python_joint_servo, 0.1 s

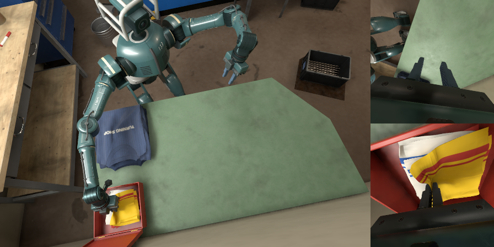R joints 97 52 -116 31 107 -67 8, 576 -625 841, 25 -15 -96, 50 87 0, 4. L joints 116 42 -90 80 120 -102 -55, 483 198 1064, -5 -27 -96, 99 -17 -1, 40. Torso joints 274. Base. Camera 824 -266 1843, -34 18 -92, 63 77 -8
right.servo_j([1.698, 0.906, -2.019, 0.547, 1.867, -1.165, 0.135])
right.gripper.move(0.004)
left.servo_j([2.018, 0.731, -1.564, 1.391, 2.099, -1.780, -0.959])
left.gripper.move(0.040)
torso.move(0.274)
base.move(0.000, 0.000, 0.000)

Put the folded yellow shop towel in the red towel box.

right.servo_j([1.691, 0.903, -2.017, 0.533, 1.869, -1.170, 0.123])
right.gripper.move(0.006)
